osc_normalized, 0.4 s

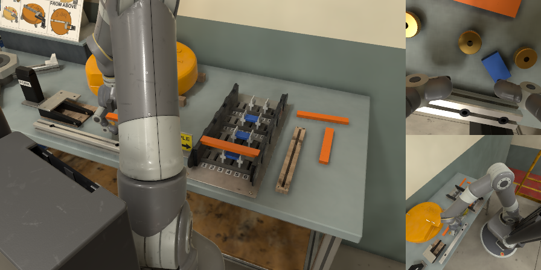R 329 381 34, 1 -2 -100, 46 -89 2, 44, tips 0 -35 157, 30 125 157, 0 33 160, -30 124 157. Base. Camera -173 -279 672, 62 47 -63, 60 -80 0

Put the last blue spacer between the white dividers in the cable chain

[0.064, -0.097, -0.071, -0.032, -0.024, -0.072, 0.41, 0.000, 0.000, 0.000, 0.000, 0.000, 0.000, 0.000, 0.000, 0.000, 0.000, 0.000, 0.000, 0.000, 0.000, 0.000]
